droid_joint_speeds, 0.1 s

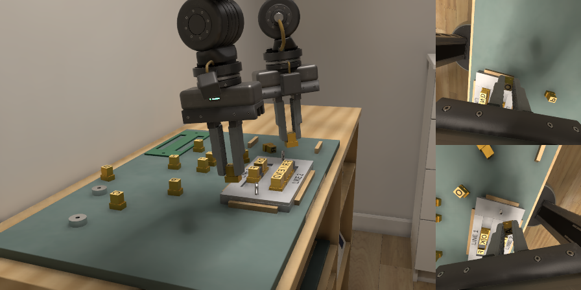R joints 102 6 -108 114 -69 10 74, 396 -50 93, -11 -1 -99, -83 -56 10, 15. L joints 104 22 -115 118 -66 10 -82, 424 158 90, -12 -1 -99, 99 7 -12, 15. Torso joints 741. Base. Camera 165 732 307, 42 -86 -28, -90 -43 -3

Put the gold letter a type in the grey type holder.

[-0.06, -0.09, 0.08, -0.03, -0.05, 0.02, 1.39, 1.00, 0.02, -0.01, 0.01, 0.00, -0.01, 0.03, 0.01, 1.00, -0.010, 0.000, 0.000, 0.00]
